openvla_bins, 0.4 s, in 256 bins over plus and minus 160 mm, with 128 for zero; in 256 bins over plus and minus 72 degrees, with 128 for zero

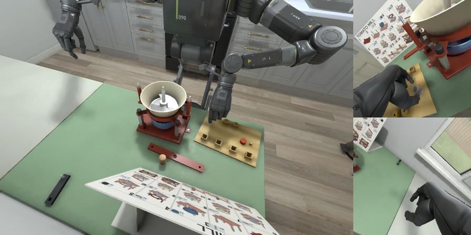R -397 -262 639, -3 65 76, -33 71 -62, 16, tips 15 25 124, 15 69 125, 7 44 74, -10 40 66, -21 39 60. L 151 -3 675, -3 64 76, 33 -72 62, 20, tips 15 -23 124, 15 -72 126, 6 -44 74, -10 -40 66, -22 -39 60. Base. Camera 562, 3 -65 -76

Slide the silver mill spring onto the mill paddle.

128 128 128 128 128 128 43 128 128 128 128 128 128 128 128 128 128 128 128 128 128 128 128 132 132 128 128 128 51 128 126 128 128 130 128 128 128 128 128 128 128 128 128 128 128 128 128
